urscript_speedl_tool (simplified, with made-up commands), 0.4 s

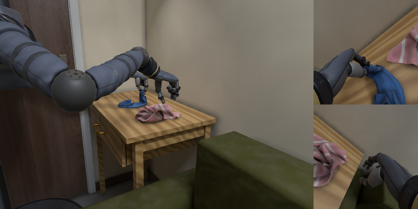R 48 211 824, 17 98 12, 82 -21 54, 35, tips 15 22 124, 24 72 125, 6 71 125, -10 40 66, -21 39 60. L -81 269 1196, 13 99 6, -89 14 -44, 0, tips 14 -39 125, 27 -48 125, 6 -53 127, -10 -42 56, -22 -42 51. Base. Camera 1144, 0 28 96, 100 0 0

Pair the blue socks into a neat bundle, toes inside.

right: speedl(in_tool([0.000, 0.000, 0.000, 0.00, 0.00, 0.00]), a=5)
right: rq_move(161)
right: set_thumb([0.000, 0.000, 0.000])
right: set_index([0.000, 0.000, 0.000])
right: set_middle([0.000, 0.000, 0.000])
right: set_ring([0.000, 0.000, 0.000])
right: set_little([0.000, 0.000, 0.000])
left: speedl(in_tool([-0.003, 0.168, -0.019, 0.63, 0.18, 0.63]), a=5)
left: rq_move(255)
left: set_thumb([0.000, 0.000, 0.000])
left: set_index([0.000, 0.000, 0.000])
left: set_middle([-0.001, 0.003, -0.002])
left: set_ring([0.000, 0.000, 0.000])
left: set_little([0.000, 0.000, 0.000])
set_base([0.000, 0.000, 0.000])
